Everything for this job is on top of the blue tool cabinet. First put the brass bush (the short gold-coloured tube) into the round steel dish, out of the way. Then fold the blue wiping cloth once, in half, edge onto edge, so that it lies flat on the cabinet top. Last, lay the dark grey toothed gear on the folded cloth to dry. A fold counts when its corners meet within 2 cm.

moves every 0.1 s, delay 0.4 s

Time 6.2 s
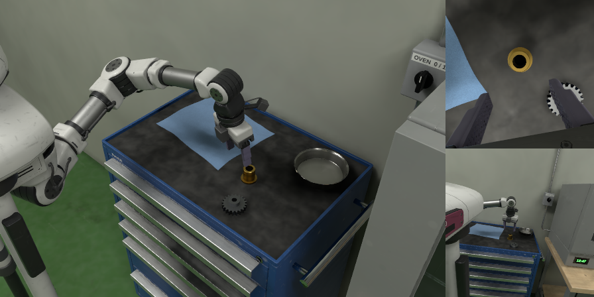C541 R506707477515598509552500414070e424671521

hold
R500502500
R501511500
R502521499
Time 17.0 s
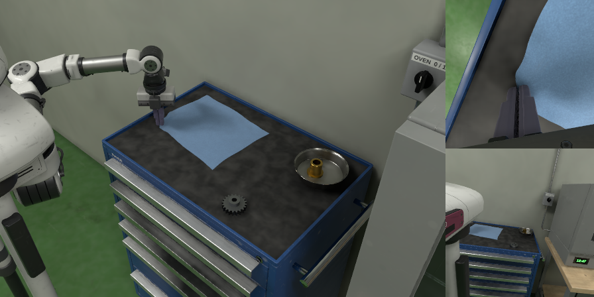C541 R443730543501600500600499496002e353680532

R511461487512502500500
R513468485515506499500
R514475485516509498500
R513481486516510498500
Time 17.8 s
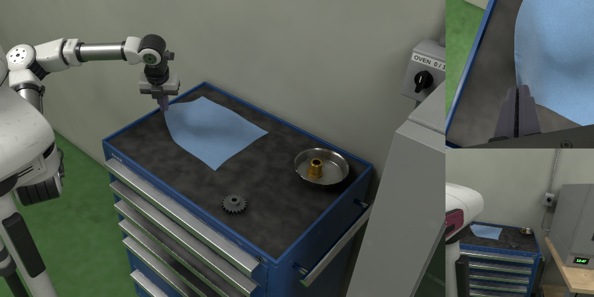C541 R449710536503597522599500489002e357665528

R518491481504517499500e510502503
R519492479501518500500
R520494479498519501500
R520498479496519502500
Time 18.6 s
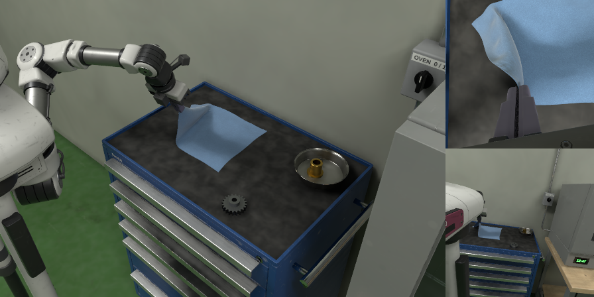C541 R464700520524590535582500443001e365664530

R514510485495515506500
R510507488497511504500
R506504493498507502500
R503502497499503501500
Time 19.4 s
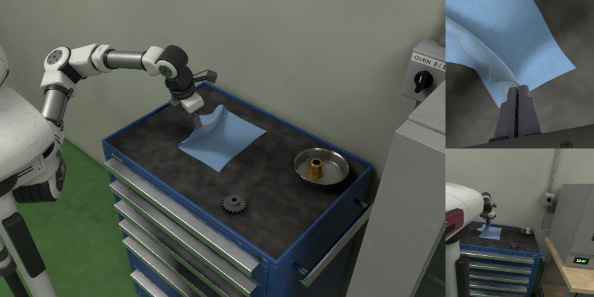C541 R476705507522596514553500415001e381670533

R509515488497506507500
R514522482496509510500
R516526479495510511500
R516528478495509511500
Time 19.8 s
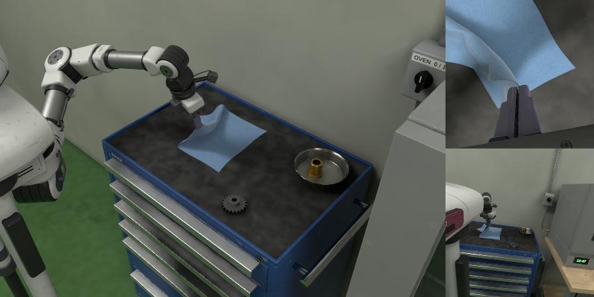C541 R476705507522597513553500415001e382670533

R516529479495508509500
R515528481496506506500
R514525484498504504500
R511518488
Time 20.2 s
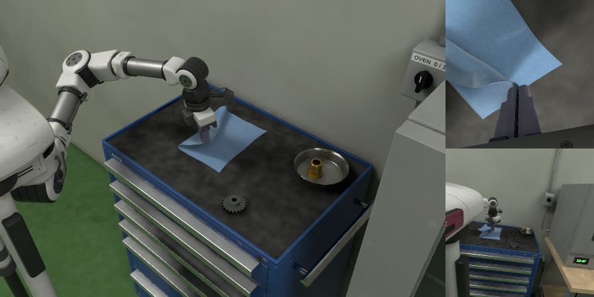C541 R482715499508600505541501409001e394672533

R508512491
R503506496
R501502499
hold
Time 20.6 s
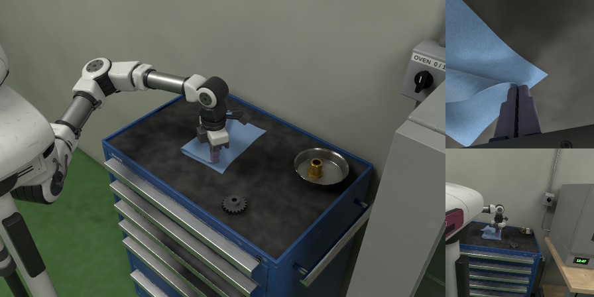C541 R487725492500600500534500406001e407678531

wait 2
R505497497
R509496493
R511499492
R510503493
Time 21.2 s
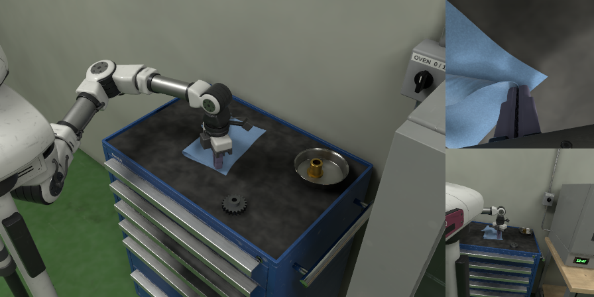C541 R490728490500600500534500406001e409679531

R506503496
hold
hold
hold
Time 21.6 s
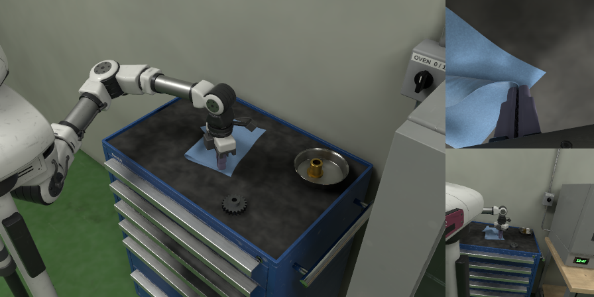C541 R492727488500600500534500406001e413678529

hold
R498493501501500498500
R495484502501500495500
R492476503502500493500
R490471505503500492500
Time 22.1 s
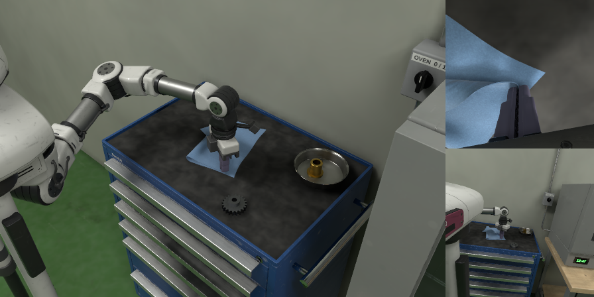C541 R494728486500600500534500406001e414679529

R488470506503500492500
R486472506503500492500
R488478505503500493500
R492485504502500495500
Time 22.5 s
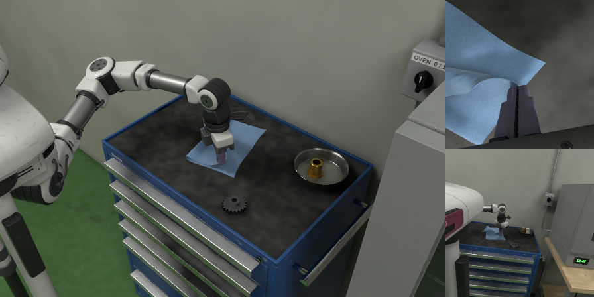C541 R492721487508600503534500406001e410676530

R496492502
hold
hold
hold
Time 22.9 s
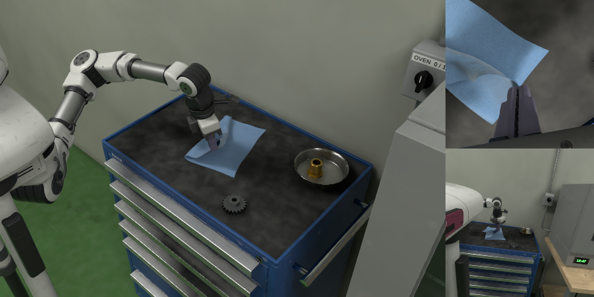C541 R487710490519598507534500406001e400671531

hold
R503495499
R505489498
R505488497
R505490497
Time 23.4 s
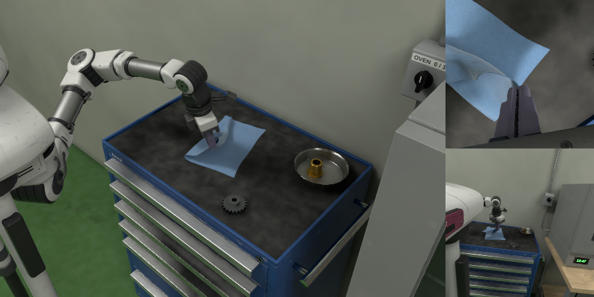C541 R486709490520598507535500406001e398670531

R503494498
hold
hold
hold
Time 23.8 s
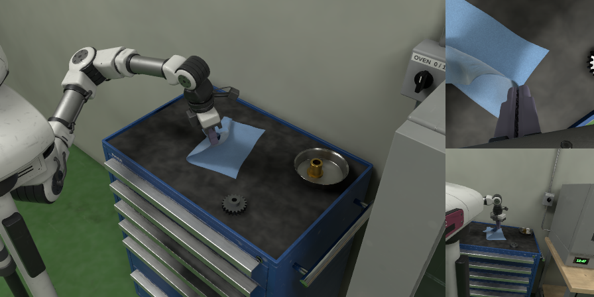C541 R488705489520598507535500406001e400669530

hold
R499499501
R492496501500501499500
R483492502501501498500
R477488503501500498500
R477484503501500498500
R481484503
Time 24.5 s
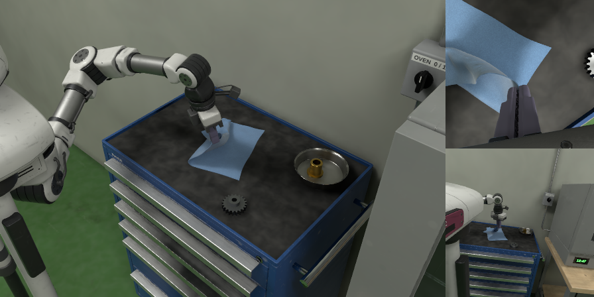C541 R488704489520598507535500406001e401668530

R486486503
R493491502
hold
hold
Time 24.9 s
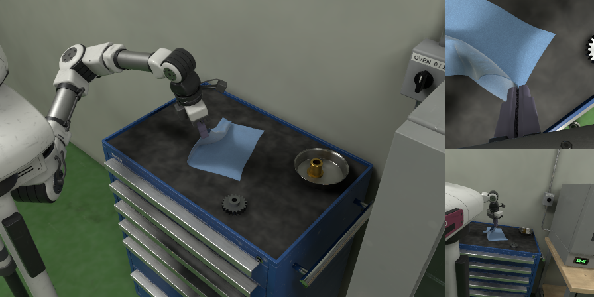C541 R481700490522597508534500406001e392667531

hold
hold
hold
R504500498500495500500
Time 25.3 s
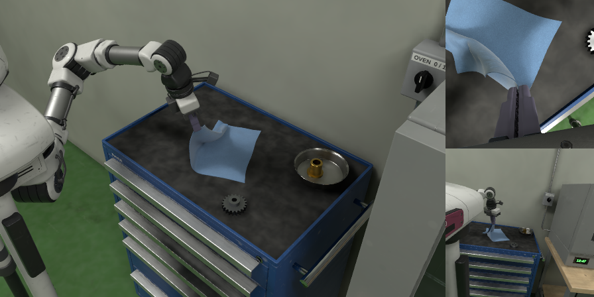C541 R476695491523597509534500406001e389666531

R508501495500490500500
R513502492500487500500
R518504491500488500500
R525509488499492500500
R530514486499497501500
R531520486499500502500
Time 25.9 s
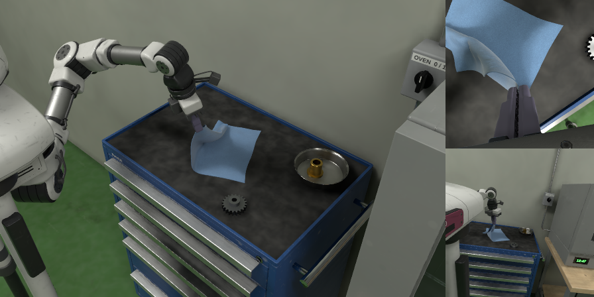C541 R477695491522597510539500408001e391664530

R529524488499500502500
R525528490498500503500
R521529492497500504500
R516526495497500505500
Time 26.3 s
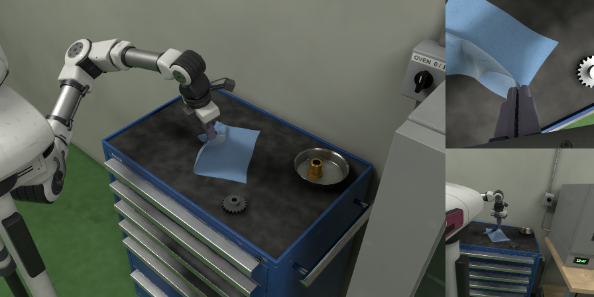C541 R488699485520597512551500414001e402661527

R511520496497500504500
R506511498498500502500
hold
hold
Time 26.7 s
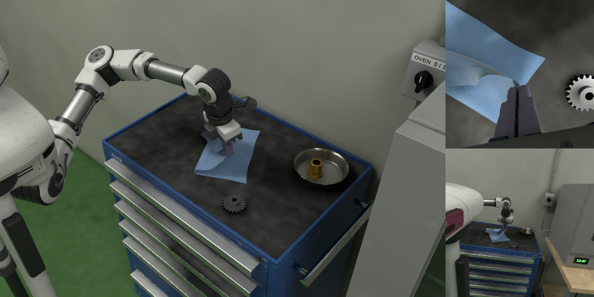C541 R498710481515599509551500414001e414665524

hold
hold
R503509498499499502500
R507518497497498505500
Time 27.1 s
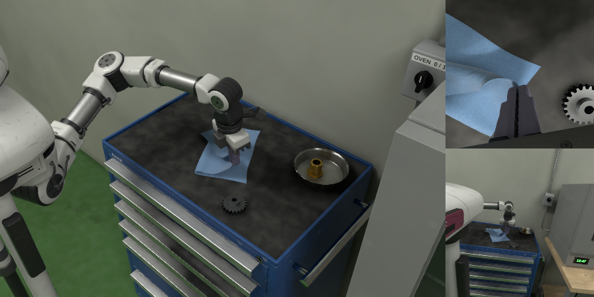C541 R502716480511599506551500414001e419668523

R510524496496498506500
R510524496496498506500
R507520497497499504500
R505515498498500503500
R503507499
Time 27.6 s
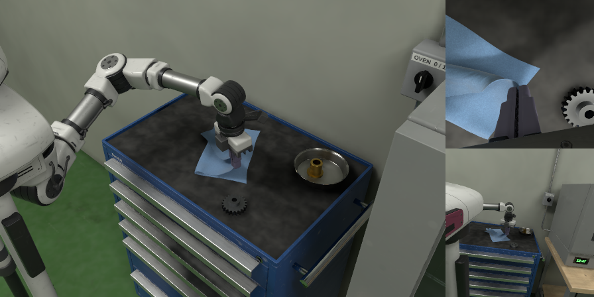C541 R503719479507600505553500415001e421670523

R501502500
hold
hold
hold
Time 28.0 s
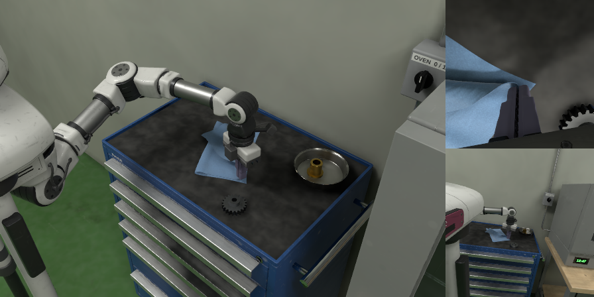C541 R506728478500600500554500416001e427675521

R500500500500500500535
hold
hold
hold
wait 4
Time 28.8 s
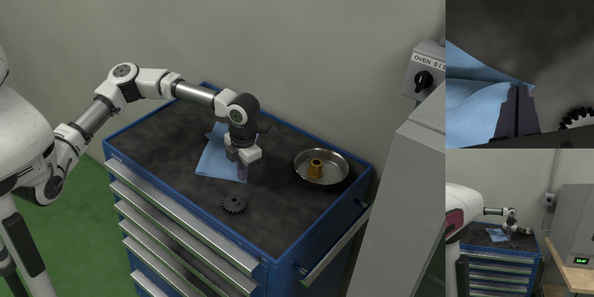C541 R506728478500600500554500416001e427676521

R500496500
R500486500
R498476503500499500500
R494469511500496500500
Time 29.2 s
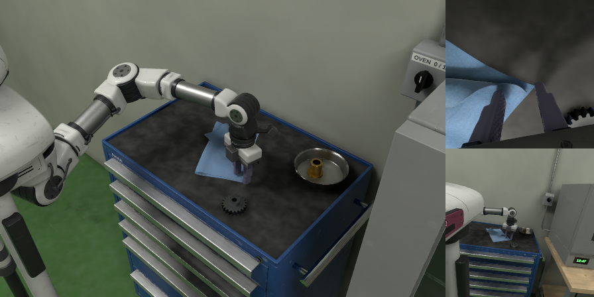C541 R506728478500600500554500416036e427676521

R489471521500492500500
R484483531500488500500
R482495538500484500500
R480500541500482500500
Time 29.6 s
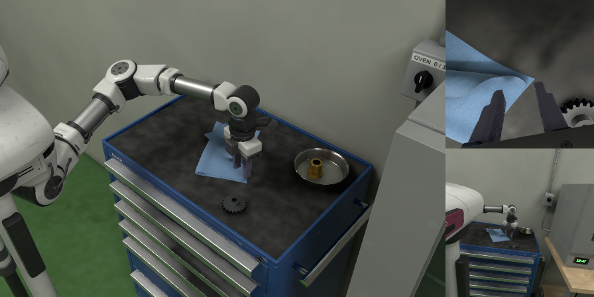C541 R506723478500600500554500416036e426673521

R480500541500482500500
R480500540500482500500
R480500540500482501500
R480500540500482501500
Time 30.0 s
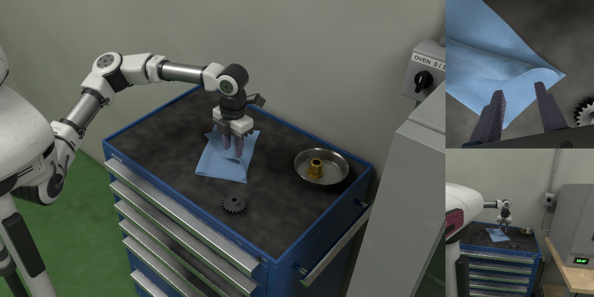C541 R500715490500600500568500426036e417669525

R480501540500483500500
R481503538500483500500
R484505533500485500500
R489506524500489500500
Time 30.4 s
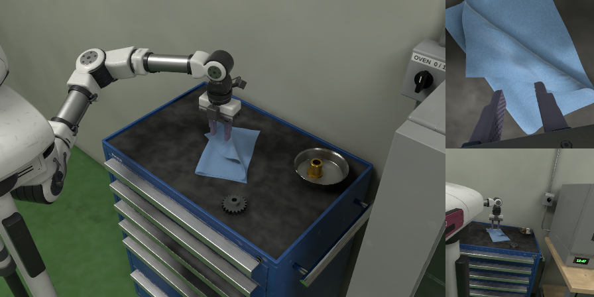C541 R491715510500600500587500450036e404669529

R493505515500493500500
R497503507
hold
hold
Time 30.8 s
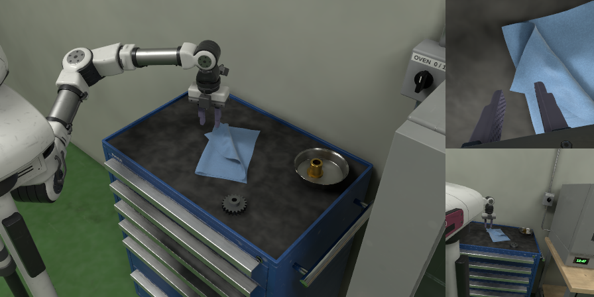C541 R483717525500600500596500472036e394670532

R500500499
hold
R500500500500500499488
R499501499500499496500
R498502498499498492500
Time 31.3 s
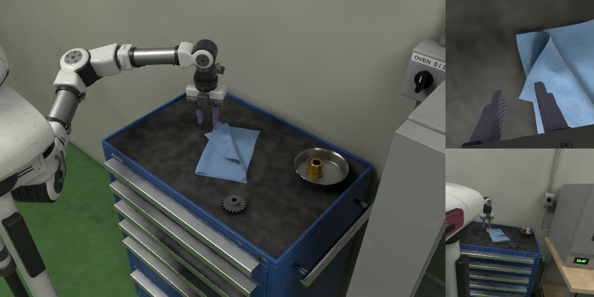C541 R482718528500600500597500476036e392671533

R498502498498498488500
R498502497497498485500
R497502496497498484500
R497502497497497484500
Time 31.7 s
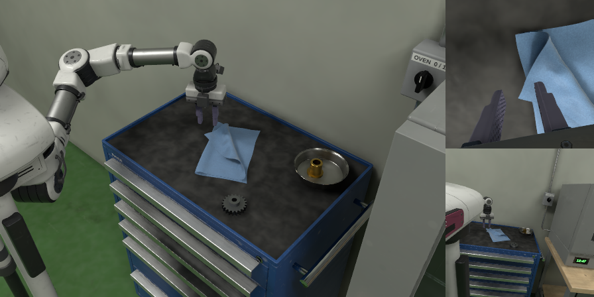C541 R482718527503600500597497476032e390671533

R497502497496497483500
R497502497496497483500
R497502496497497483500e467523499
R497502497497497483500e468523497
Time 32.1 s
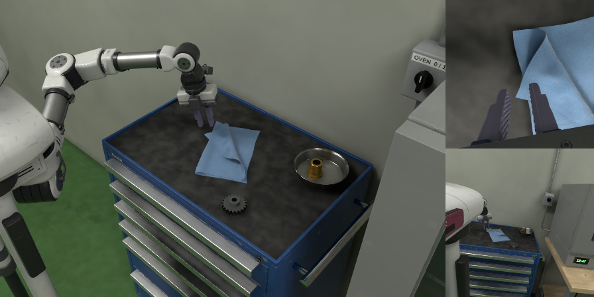C541 R481719526523597497595477479024e378677535

R497503497497498484500
R498506497497498486500
R500513497498499491500
R503517497
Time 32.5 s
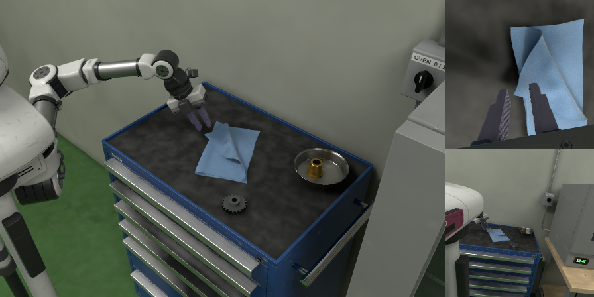C541 R480720524547588494587453485024e364686536

R507513498500500499500
R510507499
R511502499
R510500498
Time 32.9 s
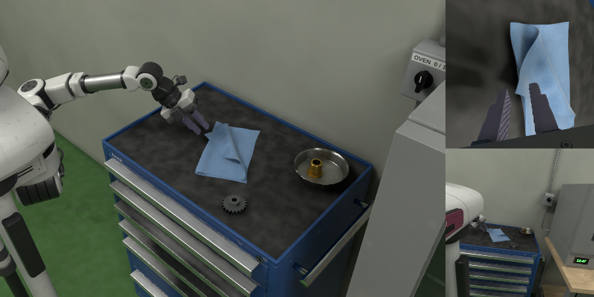C541 R479722523563577492576436490024e354697534

R506500499
hold
hold
R500500500500500500476
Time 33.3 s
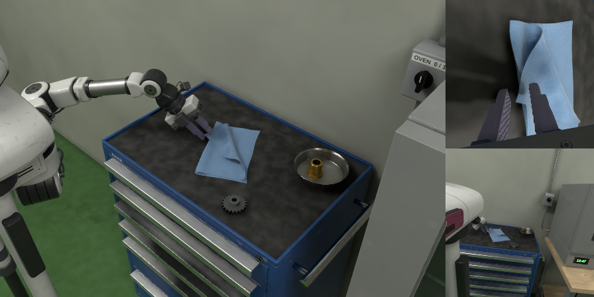C541 R482726522564576492576435490024e357699535

hold
hold
hold
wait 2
R500499500
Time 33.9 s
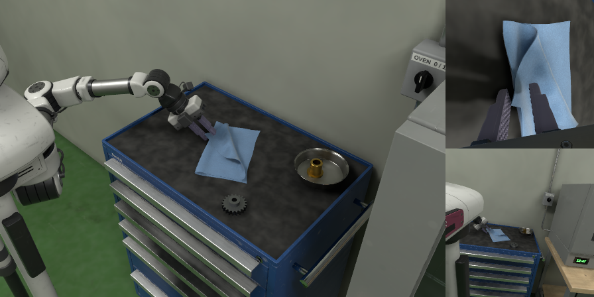C541 R484726522564576492576435490024e358699535

R501491501
R504482501
R510476502499497504500
R517475503498493508500
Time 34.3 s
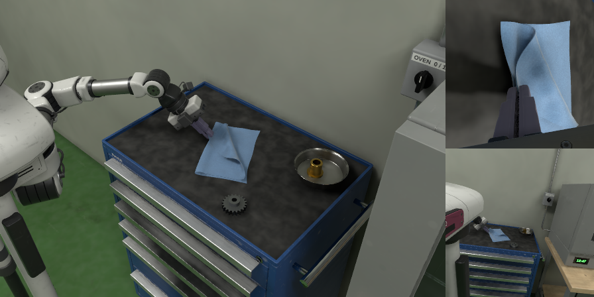C541 R484726522564576492576435490002e358699535

R519480503498490510500
R518487503498489512500
R516492504497488513500
R516494504497488513500
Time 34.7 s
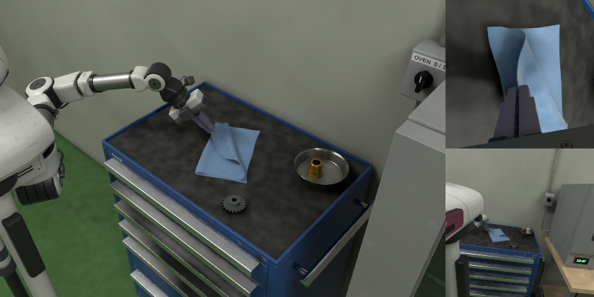C541 R486720522562578492577437492002e362694536

R517497504498487513500
R517499503498488513500
R517501503497488512500
R515502503497488512500
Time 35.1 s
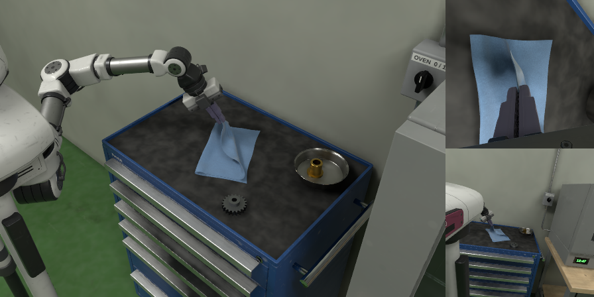C541 R494713524549587498587452507002e377680536

R512502503498491510500
R508502502499494507500
R504502501499496504500
hold
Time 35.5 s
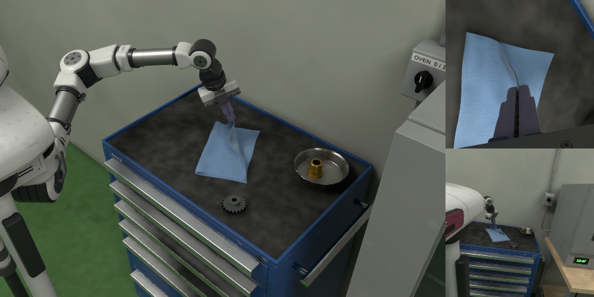C541 R501713526531595502592469525002e394672533

hold
hold
R506503501500497503500
R514508502499494507500
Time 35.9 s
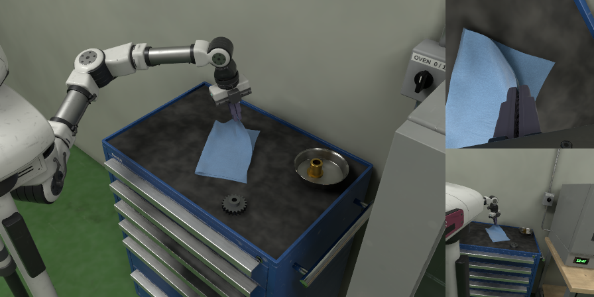C541 R505714527520598502592481535002e404669530

R522515503498491511500
R525521504497489512500
R523523504498491509500
R519522503499494506500
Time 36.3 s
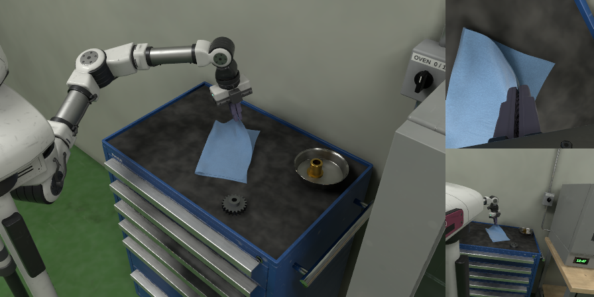C541 R506714527518598502591482537002e405669529

R512518503
R508514502
R504507501
hold
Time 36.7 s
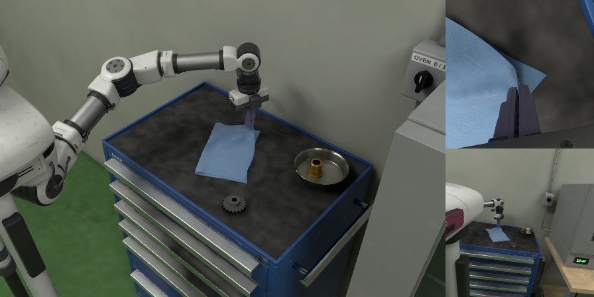C541 R515722528502600500587498549002e424673522

R500502500
hold
R500502500500500500540
R500502500500500500540
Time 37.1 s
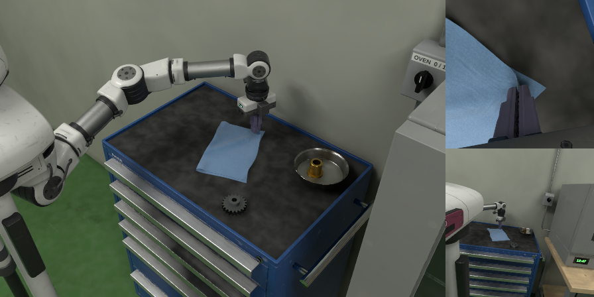C541 R519727529500600500586500551002e429676520

R500502500500500500540
R500502500500500500540
R500501500500500500537
hold
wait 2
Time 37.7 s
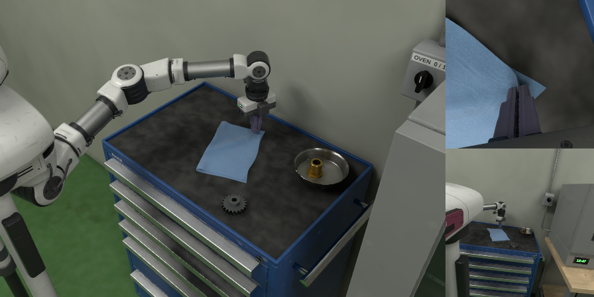C541 R519728529500600500586500551007e429676520

R500498501
R500489500
R499478498
R498468492500502500500
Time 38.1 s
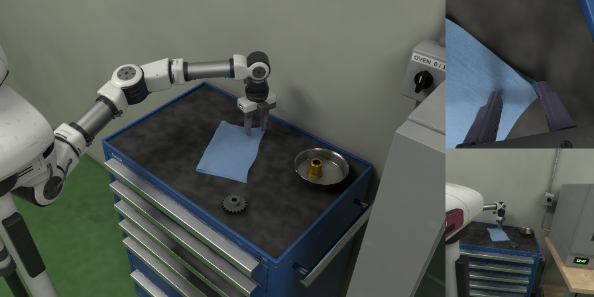C541 R519728529500600500586500551044e429677520

R496464483500504500500
R494474470500510500500
R491488459500515500500
R490497455500518500500
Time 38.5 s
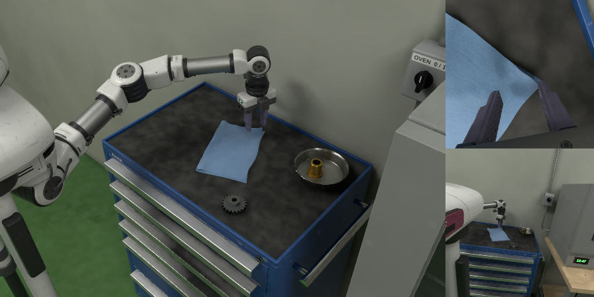C541 R519722529500600500586500551044e429674519

R489499454500518500500
R489499454500518501500
R489499453500518501500
R490500453499518500500
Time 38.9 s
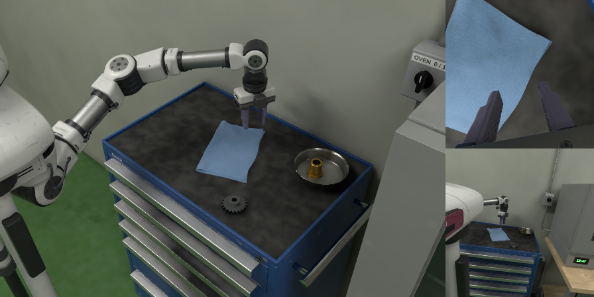C541 R516712515501600501593499536044e427668519

R490500454499518500500
R489500454500518501500
R489499453500518500500
R489499453499518500500
